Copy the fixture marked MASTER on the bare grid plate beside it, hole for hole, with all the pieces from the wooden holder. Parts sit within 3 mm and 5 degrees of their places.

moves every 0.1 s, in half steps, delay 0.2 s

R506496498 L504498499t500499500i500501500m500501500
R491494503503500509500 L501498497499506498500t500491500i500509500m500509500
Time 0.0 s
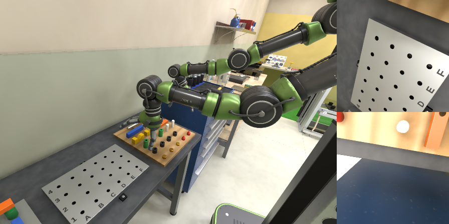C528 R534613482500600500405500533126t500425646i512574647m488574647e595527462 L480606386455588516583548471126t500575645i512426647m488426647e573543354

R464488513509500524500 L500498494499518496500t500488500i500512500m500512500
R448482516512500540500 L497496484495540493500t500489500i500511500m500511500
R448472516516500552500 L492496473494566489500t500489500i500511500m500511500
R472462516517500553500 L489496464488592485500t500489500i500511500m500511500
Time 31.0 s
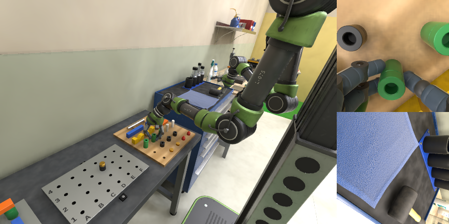C528 R597586523467567567471426560126t500425646i512574647m488574647e645565423 L496636428500600500401500490017t500518645i512483647m488484646e566567362

L499448498i500508497
L499430498t500492497
L490426491500498500500t500491497i500509497m500507498
L476436481500494500500
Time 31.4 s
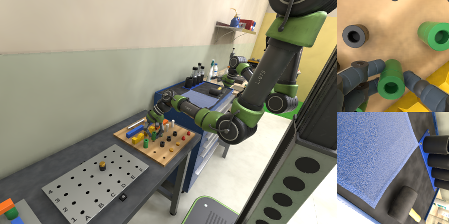C528 R597586523467567567471426560126t500425646i512574647m488574647e645565423 L496631428500600500401500490017t500518645i512483647m488485646e566567362

L449458463500486500500
L422478449501478497500
L397492431501472497500
L380496420501466497500
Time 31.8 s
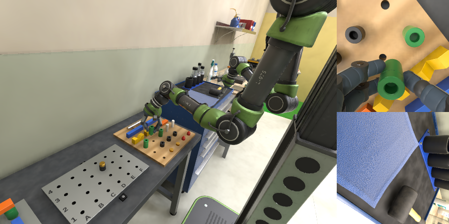C528 R597586523467567567471426560126t500425646i512574647m488574647e645565423 L491621424500600500401500485017t500518645i512483647m488485646e566567362

L373500412499464498500
L373502412499464498500
L381512417499466498500
L395520427500470500500
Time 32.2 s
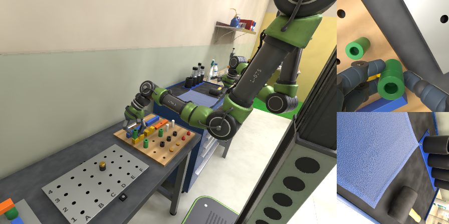C528 R597586523467567567471426560126t500425646i512574647m488574647e645565423 L470621411503600501406503466017t500518645i512483647m488485646e557566365

L421524445500478500500
L446518462498486501500
L472510480
L490502491499496503500
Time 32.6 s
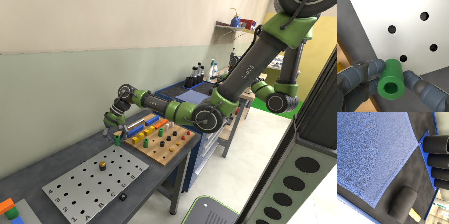C528 R597586523467567567471426560126t500425646i512574647m488574647e645565423 L453625399504600502413504451017t500518645i512483647m488485646e544562368

L499498498501498502500
hold
hold
L502498499
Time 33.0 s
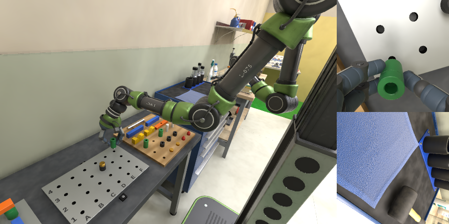C528 R597586523467567567471426560126t500425646i512574647m488574647e645564423 L450626398503600502414504449017t500518645i512483647m488485646e541561369

L502502499
L504508501
L504514501
L504518501
L502518499
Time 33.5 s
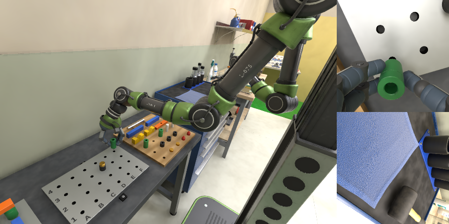C528 R597586523467567567471426560126t500425646i512574647m488574647e645565423 L450627398503600502414504449017t500518645i512483647m488485646e541561369

L502518499
L502516499
L502514499
L502514499
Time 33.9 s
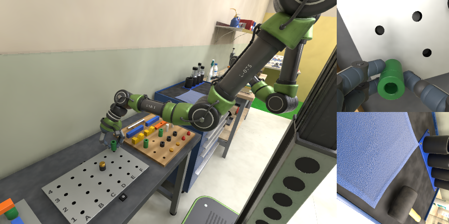C528 R597586523467567567471426560126t500425646i512574647m488574647e645565423 L450631398503600502414504449017t500518645i512483647m488485646e541561369

L502512499
L502510499
hold
L502500499
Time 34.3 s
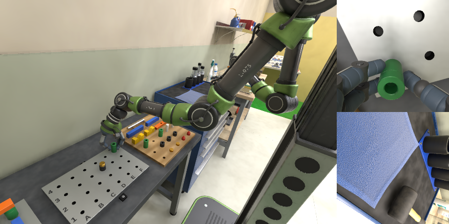C528 R597586523467567567471426560126t500425646i512574647m488574647e645565423 L450634398503600502414504449017t500518645i512483647m488485646e541561369

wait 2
Lt500495499i500505499m500504499
Lt500501500i500501500m500501500
L502498499t500502500i500499500m500498500
L502494499t500503500i500497500m500497500
L502486499t500503500i500496500m500496500
L502474499t500505500i500494500m500493500
L504454501t500503500
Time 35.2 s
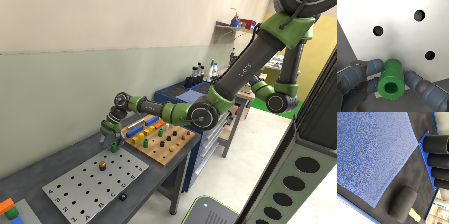C528 R597586523467567567471426560126t500425646i512574647m488574647e645565423 L450634398503600502414504449022t500521645i512481647m488482647e540561369

L510442503500502500500t500502500
L527446510500506500500
L547462519498510501500
L575480531498516501500
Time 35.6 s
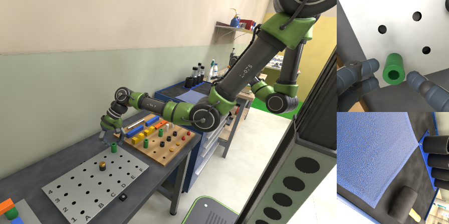C528 R597586523467567567471426560126t500425646i512574647m488574647e645565423 L451626398503600502414504449031t500524645i512476647m488476647e542561369

L596492542499520503500
L613498549499522503500
L618500551499524503500
L610504548499522503500
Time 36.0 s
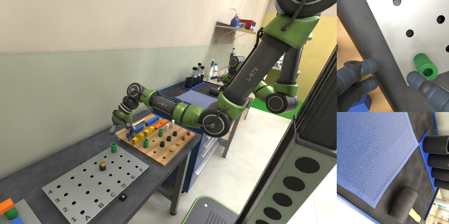C528 R597586523467567567471426560126t500425646i512574647m488574647e645565423 L464623404502600501409502458032t500525645i512476647m488476647e551564366

L598510542501520502500
L575514531500516500500
L550512520
L527508510500506500500
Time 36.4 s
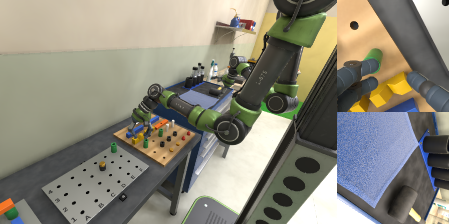C528 R597586523467567567471426560126t500425646i512574647m488574647e645565423 L482624412500600500405500470032t500525645i512476647m488476647e563567361

hold
hold
L502498499
hold
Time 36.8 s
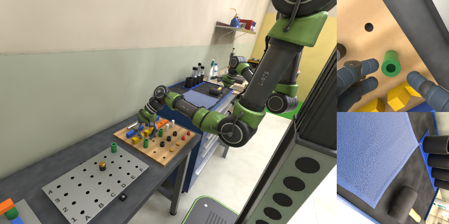C528 R597586524467567567471426560126t500425646i512574647m488574647e645565423 L487625414500600499404500473032t500525645i512476647m488476647e567567359

hold
L502510499
L502522499
L502540499502500499500
L501550497
L501550497
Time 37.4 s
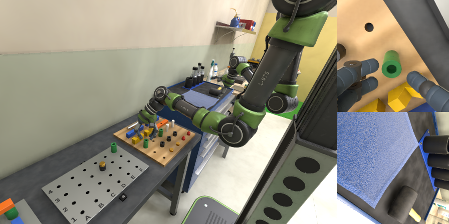C528 R597586523467567567471426560126t500425646i512574647m488574647e645565423 L487627414500600500404500473032t500525645i512476647m488476647e567567359

L501540497
L502524499
hold
hold
